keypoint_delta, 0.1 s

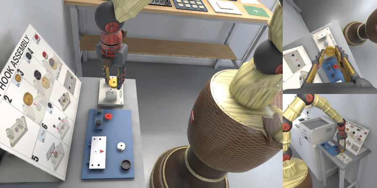R -30 551 595, 6 98 18, 95 0 -32, 39. Camera 658, 10 71 69, 99 -13 0

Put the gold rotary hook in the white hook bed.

R512511462488481538483482575
